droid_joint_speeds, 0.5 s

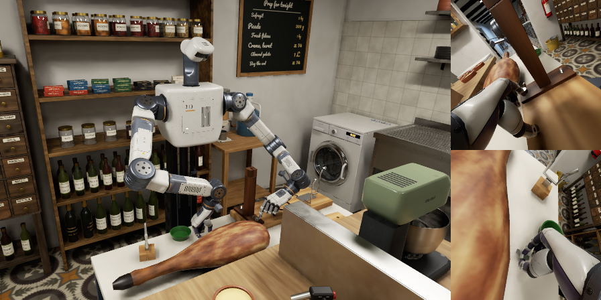R joints 58 22 -103 98 -121 92 11, 383 -81 18, 8 27 -96, -26 -92 -29, 3, tips 15 33 124, 16 60 125, 6 43 74, -10 40 66, -22 39 59. L joints 11 43 -24 90 95 -76 -76, 408 224 61, -13 -23 -97, -7 97 -22, 48, tips 15 -3 124, 15 -88 126, 6 -43 74, -10 -40 66, -21 -40 59. Torso joints 819. Base. Camera 1429 -593 841, -82 47 -34, 49 87 3

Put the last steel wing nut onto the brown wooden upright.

[0.00, 0.00, 0.00, 0.00, 0.00, 0.00, 0.00, 1.00, 0.002, 0.014, -0.004, 0.003, -0.016, -0.004, 0.000, 0.000, -0.004, 0.000, 0.000, -0.002, 0.000, 0.000, 0.000, 0.00, 0.00, 0.00, 0.00, 0.00, 0.00, 0.00, 0.48, 0.000, 0.000, 0.000, 0.000, -0.007, -0.002, 0.000, 0.000, 0.000, 0.000, 0.000, 0.000, 0.000, 0.000, 0.000, 0.000, 0.000, 0.000, 0.000]
